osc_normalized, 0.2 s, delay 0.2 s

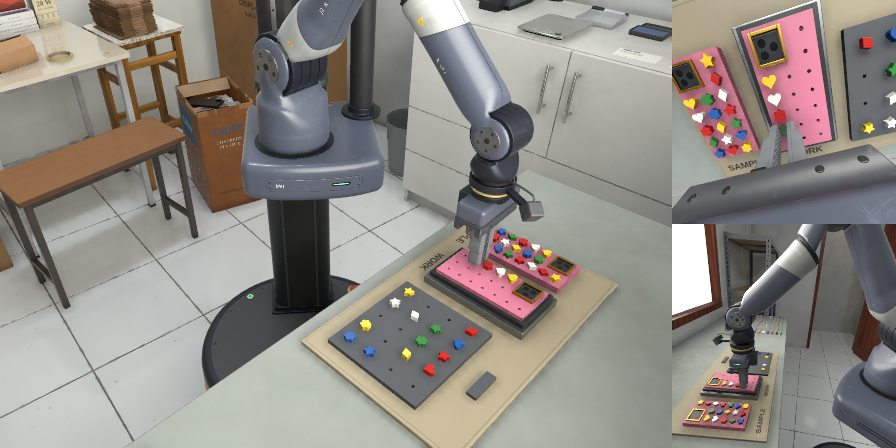R 408 296 874, 0 0 -100, 66 -75 0, 11. Base. Camera 1116 5 1470, -80 6 -59, 8 100 -1

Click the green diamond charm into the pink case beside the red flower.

[-0.003, -0.002, -0.015, 0.000, 0.000, 0.000, 0.99, 0.000, 0.000, 0.000]
